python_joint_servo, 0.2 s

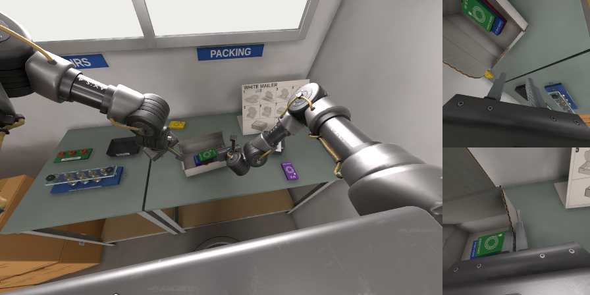R joints 84 15 -143 105 15 -73 -58, 596 -105 116, 87 14 -47, 16 -99 0, 2. L joints 111 8 -127 119 -65 -20 54, 523 147 221, 44 12 -89, -56 81 -17, 42. Torso joints 804. Base. Head -10 52. Camera 124 -14 713, 60 -11 -79, -18 -98 0
right.servo_j([1.460, 0.256, -2.499, 1.828, 0.260, -1.279, -1.008])
right.gripper.move(0.002)
left.servo_j([1.933, 0.146, -2.220, 2.069, -1.132, -0.351, 0.937])
left.gripper.move(0.042)
torso.move(0.804)
base.move(0.000, 0.000, 0.000)
head.move(-0.176, 0.909)

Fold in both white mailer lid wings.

right.servo_j([1.461, 0.259, -2.499, 1.829, 0.261, -1.276, -1.006])
right.gripper.move(0.000)
left.servo_j([1.964, 0.228, -2.164, 1.998, -1.097, -0.177, 0.907])
left.gripper.move(0.046)
